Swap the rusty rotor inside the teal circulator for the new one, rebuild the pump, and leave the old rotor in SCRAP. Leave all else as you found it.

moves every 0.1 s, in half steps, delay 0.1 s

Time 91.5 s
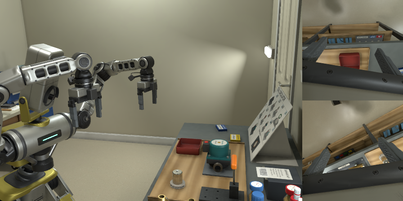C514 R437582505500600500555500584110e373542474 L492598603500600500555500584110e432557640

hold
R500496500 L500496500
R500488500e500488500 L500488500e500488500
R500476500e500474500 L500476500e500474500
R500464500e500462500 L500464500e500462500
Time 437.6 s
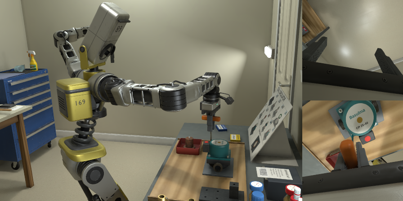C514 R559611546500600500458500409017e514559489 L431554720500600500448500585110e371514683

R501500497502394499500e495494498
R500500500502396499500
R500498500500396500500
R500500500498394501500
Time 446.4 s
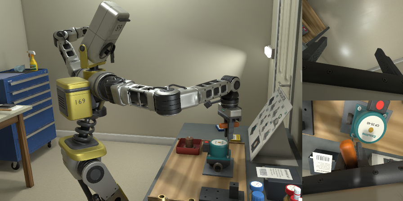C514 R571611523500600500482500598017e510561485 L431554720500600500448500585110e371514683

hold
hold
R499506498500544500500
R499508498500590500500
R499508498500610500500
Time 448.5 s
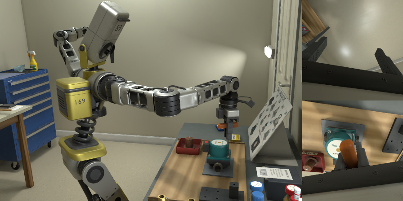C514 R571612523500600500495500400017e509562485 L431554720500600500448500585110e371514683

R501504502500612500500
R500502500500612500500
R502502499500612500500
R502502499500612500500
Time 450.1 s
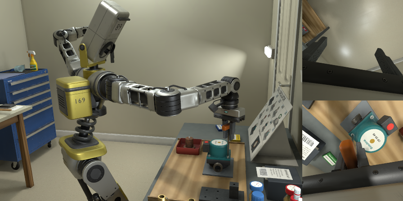C514 R571612523500600500432500573017e510562485 L431554720500600500448500585110e371513684

R500488500500434500500
R501494502500410500500
R500500500500398500500
R500500500500394500500
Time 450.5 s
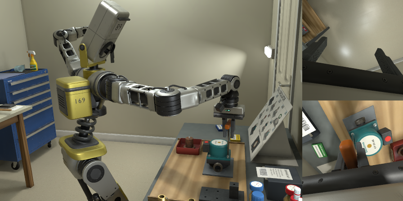C514 R571610523500600500407500536017e510562485 L431554720500600500448500585110e371513684

R498500501500394500500
R498500501500396500500
R499500498500396500500
R499500498500394500500
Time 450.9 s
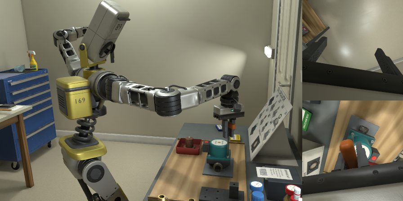C514 R571611523500600500408500461017e510562485 L431554720500600500448500585110e371513684

R499500498500394500500
R500500500500394500500
R500500500500396500500
R500498500500396500500
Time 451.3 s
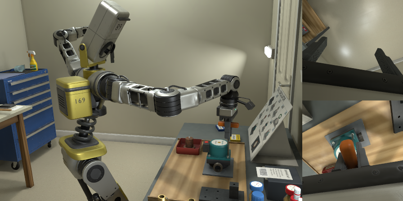C514 R571611523500600500453500412017e510562485 L431554720500600500448500585110e371513684

R499498498500394500500
R499500498500394500500
R500502500500394500500
R502500499500394500500
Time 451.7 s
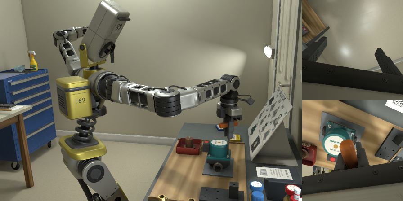C514 R571610522500600500528500404017e509562485 L431554720500600500448500585110e371513684

R502498499500394500500
R500500500500396500500
R500500500500396500500
R500500500500394500500
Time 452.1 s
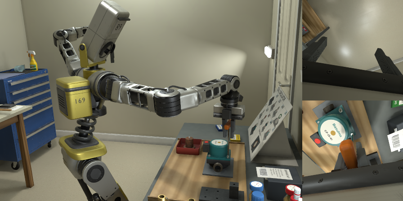C514 R571611522500600500591500459017e509562485 L431554720500600500448500585110e371513684

R502500499501394502500
R500500500501394502500
R501500502500394500500
R501500502500394500500e500492500 Le500500500
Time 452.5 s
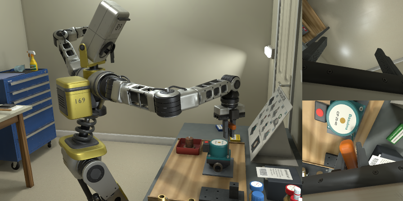C514 R571611522500600500594500535017e510562485 L431554720500600500448500585110e371513684

R502498499500396500500
R502498499500400500500
R500510500500420500500
R501514502500448500500
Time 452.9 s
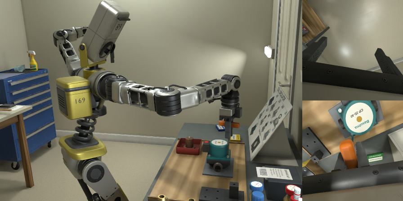C514 R571610522500600500544500590017e510561485 L431554720500600500448500585110e371513684

R500510500500474500500
R500504500
hold
hold
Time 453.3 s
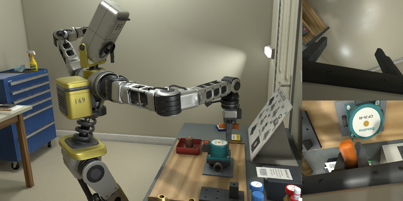C514 R571612522500600500521500598017e510562485 L431554720500600500448500585110e371513684

R500502500500546500500
R500502500500592500500
R499502498500610500500
R499502498500612500500
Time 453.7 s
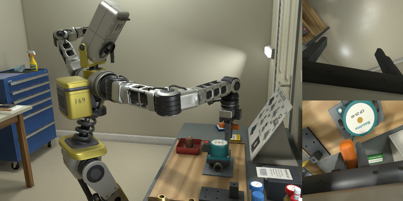C514 R571612522500600500559500581017e510562485 L431554720500600500448500585110e371513684

R499502498500612500500
R500502500500612500500
R500502500500612500500
R500502500499610498500
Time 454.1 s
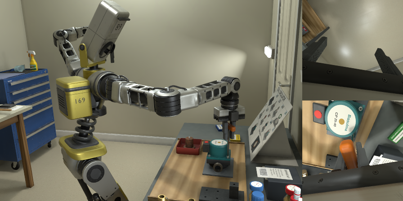C514 R571612522500600500599500512017e510562485 L431554720500600500448500585110e371513684

R500502500499610498500
R500502500500612500500
R500502500500612500500
R500502500500612500500
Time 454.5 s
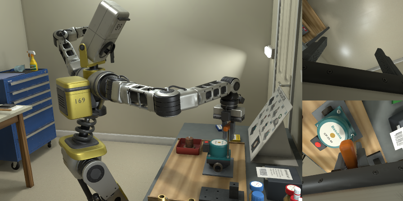C514 R571612522500600500577500436017e509562485 L431554720500600500448500585110e371513684

R500502500499612498500
R500502500500612500500
R500502500500612500500
R501502502498612501500
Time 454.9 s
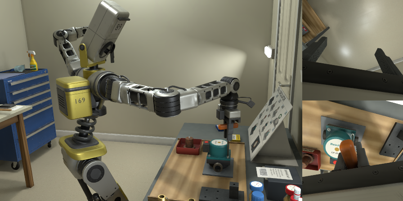C514 R571612522500600501505501400017e509562485 L431554720500600500448500585110e371513684

R501502502498610501500
R500502500500610500500
R500502500499612498500
R502502499500612500500
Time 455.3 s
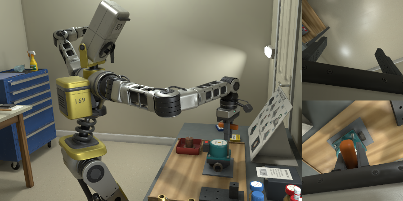C514 R571612523500600500431500428017e509562485 L431554720500600500448500585110e371513684

R502502499500612500500
R502502499500612500500
R502502499498612501500e501494502 Le500500500
R502502499498610501500
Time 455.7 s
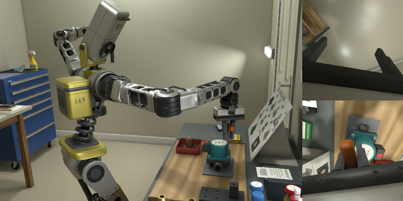C514 R571612523500600500400500501017e509563485 L431554720500600500448500585110e371513684

R502502499500610500500
R502502499500604500500
R500502500500568500500
R500502500
